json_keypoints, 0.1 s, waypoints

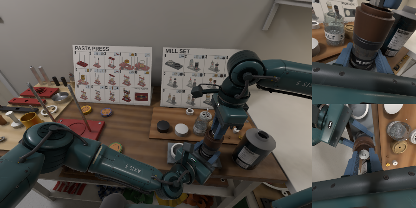R 329 -274 153, 0 0 -100, 95 -31 0, 24. L 330 -276 55, 42 -89 -18, -90 -43 0, 51. Base. Camera 112 -22 493, 74 -20 -64, -26 -97 0
{"right": {"points": [329.6, -274.4, 273.4, 308.3, -267.6, 153.4, 350.5, -281.2, 153.4]}, "left": {"points": [278.9, -168.9, 76.6, 297.6, -290.7, 55.4, 361.5, -260.4, 55.2]}, "base": [0.0, 0.0, 0.000]}

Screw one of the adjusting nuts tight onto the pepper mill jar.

{"right": {"points": [329.8, -274.3, 274.2, 303.8, -266.1, 154.2, 355.6, -282.4, 154.2]}, "left": {"points": [278.2, -168.6, 76.6, 301.5, -288.3, 55.5, 356.6, -261.9, 55.1]}, "base": [0.2, -0.5, 0.000]}
